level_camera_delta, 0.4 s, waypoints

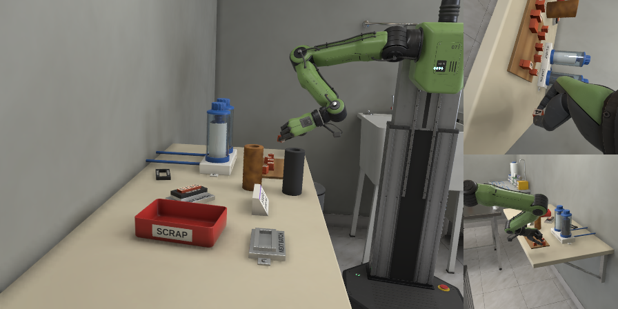R 206 307 1497, -53 55 64, -76 1 -65, 4, tips 15 33 124, 16 59 126, 6 45 63, -10 43 56. Base. Camera 376, 1 24 97, 100 -4 0

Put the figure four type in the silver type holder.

R500481501500500499496t501514496i502484494m500500500r500500500
